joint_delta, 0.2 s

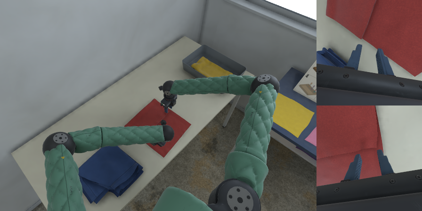R joints 94 65 -119 100 86 -64 20, 727 -497 63, 0 0 -100, 26 -97 0, 36. L joints 87 -7 -115 98 61 -87 50, 606 -270 64, 46 20 -87, -76 -41 -50, 33. Torso joints 728. Base. Camera 95 22 1219, 48 -33 -81, -57 -82 -1

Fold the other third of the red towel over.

R506530500534488491506500 L485508533492546482544500 B500500500
